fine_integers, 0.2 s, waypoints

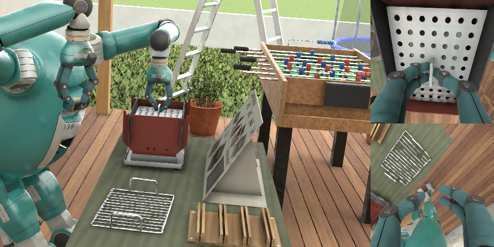R 352 -385 334, 0 0 -100, -52 -86 0, 24, tips 0 -21 145, 12 20 146, -12 20 146. L 379 180 181, 4 1 -100, -97 -26 -4, 0, tips 0 8 145, 12 -9 146, -12 -9 146. Base. Camera 1009 -1652 708, -27 92 -29, 95 30 7
35206,-38512,33366,-30222,8428,-6,2407,0,-2103,14543,1152,2038,14637,-1152,1990,14626,37945,17990,18071,-24620,18954,-387,0,0,766,14530,1152,-936,14628,-1151,-934,14621,0,0,0

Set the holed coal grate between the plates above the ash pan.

35151,-38542,33389,-30221,8427,-9,2471,0,-2127,14550,1152,1975,14625,-1151,1983,14625,37946,17989,15471,-24624,18947,-407,0,0,-1550,13219,1151,1143,13535,-1152,968,13701,4,-7,-2
